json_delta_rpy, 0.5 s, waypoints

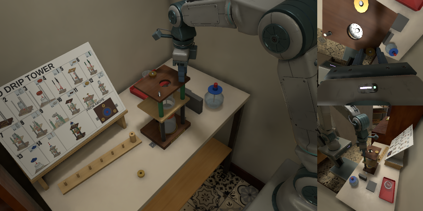R 568 -56 284, 0 1 -100, 53 -85 -1, 38. Camera 88 473 844, 54 -46 -70, -69 -72 -7

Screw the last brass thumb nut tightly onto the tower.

{"arm": {"position": {"x": -0.8, "y": 5.4, "z": 20.7}, "rotation": {"roll": -0.1, "pitch": 0.0, "yaw": 1.6}}}
